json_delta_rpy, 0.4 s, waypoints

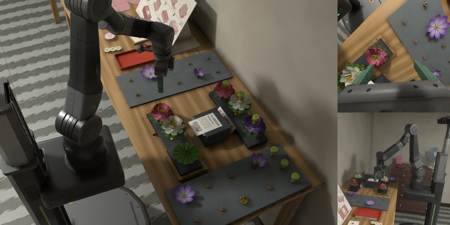R 422 175 976, 0 -1 -100, 47 88 -1, 104. Base. Camera 65 -868 2060, 23 61 -76, 94 -34 0

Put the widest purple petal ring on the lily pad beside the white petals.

{"arm": {"position": {"x": 7.6, "y": 138.8, "z": -44.0}, "rotation": {"roll": 0.6, "pitch": 0.1, "yaw": 5.4}}, "base": {"forward": 0.1, "left": 0.2, "turn_left": 0.0}}
